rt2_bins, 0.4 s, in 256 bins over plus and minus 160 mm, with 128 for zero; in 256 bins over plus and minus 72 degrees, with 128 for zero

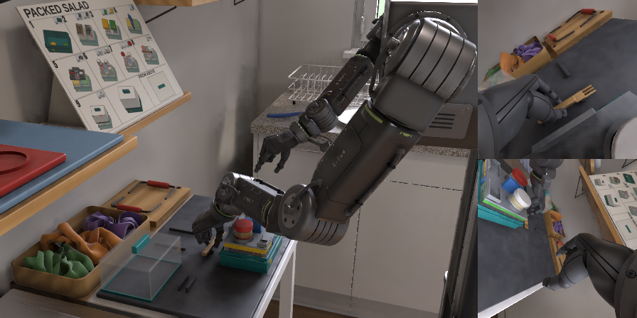R 384 -315 145, 37 -13 -92, 75 63 21, 32, tips 13 10 105, 13 72 107, 5 36 59, -9 33 53, -18 33 47. L 478 -96 27, -9 -17 -98, -99 10 7, 1, tips 13 -29 104, 13 -48 106, 5 -37 55, -8 -34 49, -18 -34 44. Base. Camera 160 960 684, 22 -90 -37, -97 -23 1

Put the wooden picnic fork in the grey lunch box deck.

0 128 128 128 128 128 128 105 128 123 128 128 132 127 128 128 130 128 128 129 128 128 129 128 128 128 128 128 128 254 128 128 128 128 128 128 128 128 128 128 127 127 128 127 127 128 128 128
